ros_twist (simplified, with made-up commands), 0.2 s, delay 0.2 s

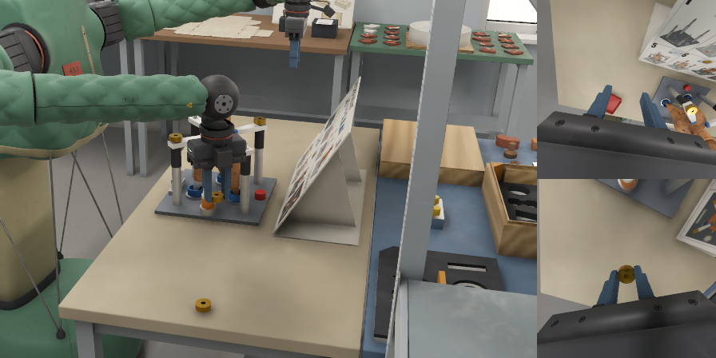R 729 -425 135, 0 0 -100, 73 68 0, 27. L 733 128 283, 0 0 -100, 16 -99 0, 50. Camera 1192 -1593 752, -26 87 -42, 95 30 3

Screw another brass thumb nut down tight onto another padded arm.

right_twist: {linear: {x: 0.006, y: 0.150, z: 0.100}, angular: {x: 0.00, y: -0.01, z: 1.06}}
right_gripper: {position: 0.000}
left_twist: {linear: {x: 0.000, y: -0.001, z: 0.000}, angular: {x: 0.00, y: 0.00, z: 0.00}}
left_gripper: {position: 0.050}
